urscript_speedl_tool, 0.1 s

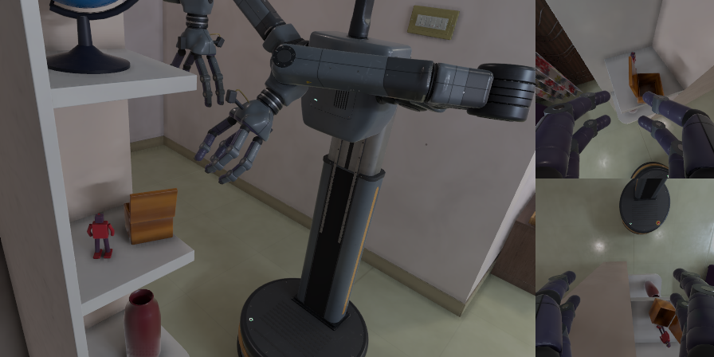R -178 305 1112, 0 100 0, 73 0 -69, 151, tips 22 -87 176, 22 87 176, -22 87 176, -22 -87 176. L -81 379 785, -58 73 -36, -46 7 89, 51, tips 22 37 176, 22 -33 176, -22 -33 176, -22 33 176. Camera 1623, 5 45 89, 99 -11 0

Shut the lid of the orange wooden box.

speedl(in_tool([0.000, 0.000, 0.000, 0.00, 0.00, 0.00]), a=5) # right
rq_move(0) # right
set_thumb([0.000, 0.000, 0.000]) # right
set_index([0.000, 0.000, 0.000]) # right
set_middle([0.000, 0.000, 0.000]) # right
set_ring([0.000, 0.000, 0.000]) # right
speedl(in_tool([0.051, 0.015, 0.123, -0.04, 0.48, 0.22]), a=5) # left
rq_move(188) # left
set_thumb([0.000, 0.004, 0.018]) # left
set_index([0.000, -0.120, 0.039]) # left
set_middle([0.000, -0.120, 0.039]) # left
set_ring([0.000, 0.129, 0.039]) # left
